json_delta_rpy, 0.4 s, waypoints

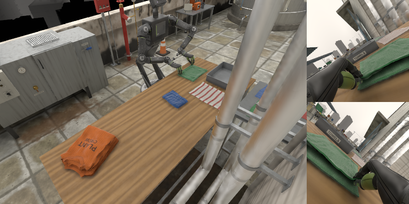R 532 -125 29, 56 -1 -83, 82 13 55, 0, tips 13 40 126, 21 52 126, 5 52 126, -12 47 121, -28 49 109. L 508 119 35, 56 -1 -83, -82 -10 -56, 0, tips 14 -39 125, 22 -51 126, 4 -53 126, -12 -47 122, -28 -49 109. Base. Camera 1496 -1459 1113, -54 49 -68, 70 71 -4

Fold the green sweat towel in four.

{"right": {"position": {"x": 0.0, "y": -0.1, "z": 0.0}, "grip": 0.22, "thumb": {"thumb_x": 2.6, "thumb_y": -12.2, "thumb_z": -1.6}, "index": {"index_x": 0.0, "index_y": 12.2, "index_z": -1.4}, "middle": {"middle_x": -0.7, "middle_y": 13.9, "middle_z": -1.6}, "ring": {"ring_x": 0.0, "ring_y": 15.6, "ring_z": -0.2}, "little": {"little_x": -0.2, "little_y": 15.0, "little_z": 1.0}}, "left": {"position": {"x": 0.2, "y": 0.1, "z": 0.2}, "grip": 0.23, "thumb": {"thumb_x": 1.2, "thumb_y": 11.3, "thumb_z": -1.5}, "index": {"index_x": -1.4, "index_y": -15.9, "index_z": -0.5}, "middle": {"middle_x": 0.1, "middle_y": -12.9, "middle_z": -1.4}, "ring": {"ring_x": -0.3, "ring_y": -16.8, "ring_z": -0.3}, "little": {"little_x": 0.0, "little_y": -18.1, "little_z": 0.6}}, "base": {"forward": -0.1, "left": 0.0, "turn_left": 0.0}}
